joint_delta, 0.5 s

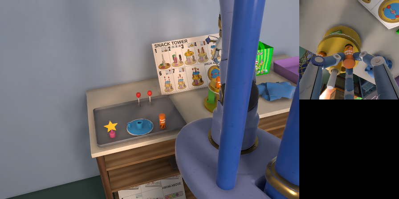R joints 33 34 -11 88 7 58 55, 447 -332 201, 0 0 -100, -18 -98 0, 22, tips 0 -19 146, 16 9 146, -17 10 146. Torso joints 530. Base. Camera -363 517 711, 76 -39 -52, -50 -86 -7

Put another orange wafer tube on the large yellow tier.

R504520503506505476492485t500509495i487493494m513493494 B500500500
